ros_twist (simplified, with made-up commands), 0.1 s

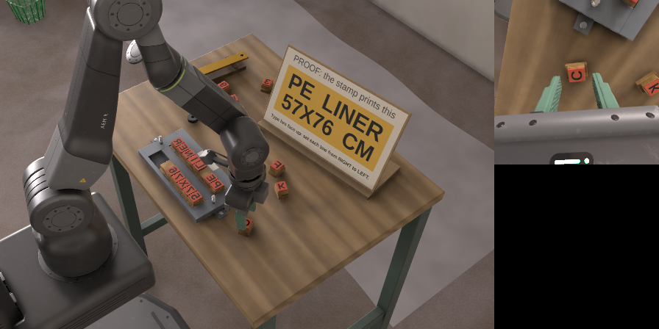R 386 -156 54, 0 0 -100, 86 51 0, 44. Base. Camera -72 -790 1114, 39 53 -75, 81 -59 0

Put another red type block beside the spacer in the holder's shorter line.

twist: {linear: {x: -0.004, y: 0.003, z: -0.054}, angular: {x: 0.00, y: 0.00, z: 0.00}}
gripper: {position: 0.044}
cmd_vel: {linear: {x: 0.000, y: 0.000}, angular: {z: 0.00}}
